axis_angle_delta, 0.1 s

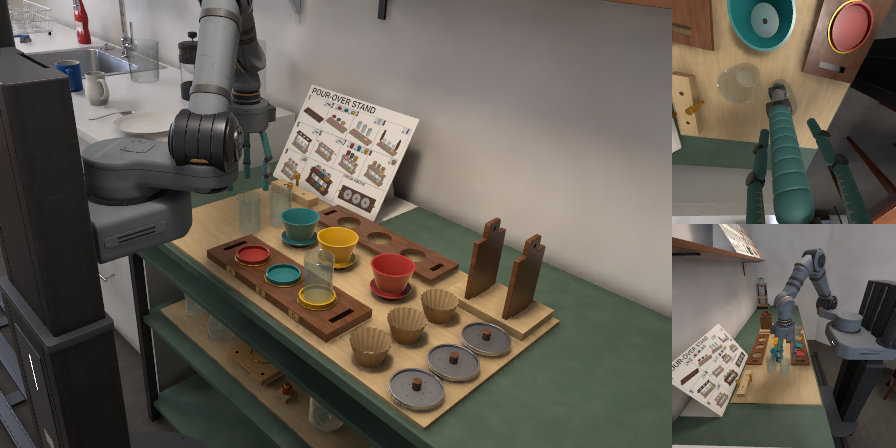R 413 123 922, 0 1 -100, -56 -83 0, 80. Base. Camera -358 -974 1500, 62 63 -46, 73 -68 5

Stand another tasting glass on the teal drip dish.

position: 0.1 -0.1 -0.5; rotation: 0.54 -0.64 0.55 0.1
base: 0.0 0.0 0.0
